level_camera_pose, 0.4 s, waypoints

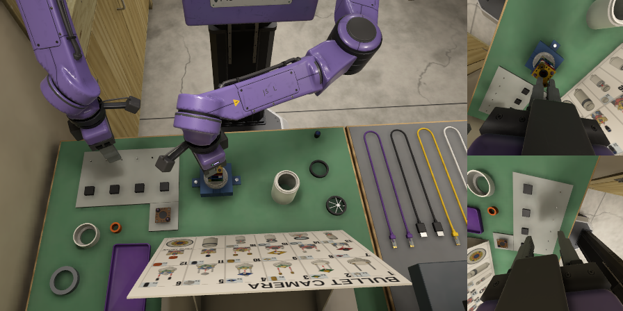R -283 675 376, 0 100 0, -41 0 91, 50. L -58 683 326, 1 100 0, 48 0 -88, 11. Base. Camera 796, 0 89 46, 100 0 0
R429669344500600500459500591050 L486671332501600500548500412011 B500500500

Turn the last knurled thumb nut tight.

L486671331500600501514500401009
